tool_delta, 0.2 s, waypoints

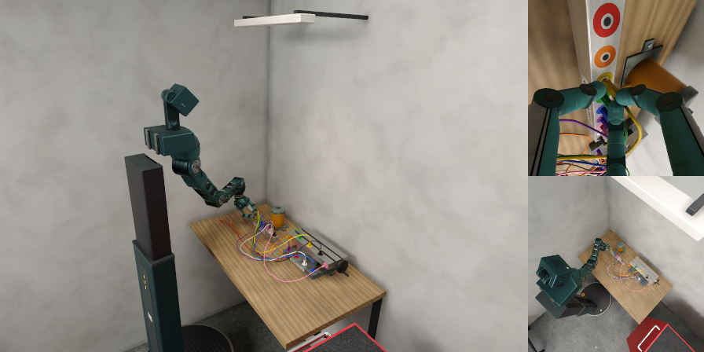R -43 1013 1866, 66 75 2, 75 -66 2, 10, tips 0 -22 152, 8 4 148, -8 5 148. Base. Camera 1940, 1 37 93, 100 -2 0

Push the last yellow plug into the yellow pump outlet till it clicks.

R500500501500500500507t500500501i480488483m520488483 B500500500
